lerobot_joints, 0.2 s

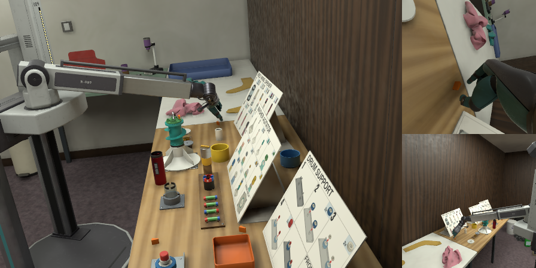R joints -36 74 297 47 -59 -122, 643 583 801, 36 30 -88, -63 77 0, 16, tips 15 24 122, 15 72 123, 7 36 86, -8 32 78, -18 32 70. Torso joints 696. Base. Camera 1333 -1404 1555, -35 86 -37, 94 33 -10
{"j1.pos": -36.4, "j2.pos": 74.3, "j3.pos": 296.7, "j4.pos": 46.7, "j5.pos": -58.6, "j6.pos": -122.2, "grip.pos": 17, "thumb_x.pos": 14.8, "thumb_y.pos": 23.5, "thumb_z.pos": 122.0, "index_x.pos": 15.0, "index_y.pos": 71.8, "index_z.pos": 123.2, "middle_x.pos": 6.5, "middle_y.pos": 36.3, "middle_z.pos": 86.4, "ring_x.pos": -8.4, "ring_y.pos": 31.5, "ring_z.pos": 78.0, "little_x.pos": -18.4, "little_y.pos": 32.2, "little_z.pos": 70.3, "t1.pos": 695.8, "forward.pos": 0.0, "left.pos": 0.0, "turn_left.pos": 0.0}

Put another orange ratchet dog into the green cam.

{"j1.pos": -36.4, "j2.pos": 74.0, "j3.pos": 297.8, "j4.pos": 46.9, "j5.pos": -58.6, "j6.pos": -122.8, "grip.pos": 17, "thumb_x.pos": 14.9, "thumb_y.pos": 23.4, "thumb_z.pos": 122.0, "index_x.pos": 15.0, "index_y.pos": 71.9, "index_z.pos": 123.1, "middle_x.pos": 6.5, "middle_y.pos": 36.2, "middle_z.pos": 86.0, "ring_x.pos": -8.4, "ring_y.pos": 31.4, "ring_z.pos": 77.6, "little_x.pos": -18.0, "little_y.pos": 32.5, "little_z.pos": 69.9, "t1.pos": 695.9, "forward.pos": 0.0, "left.pos": 0.0, "turn_left.pos": 0.0}
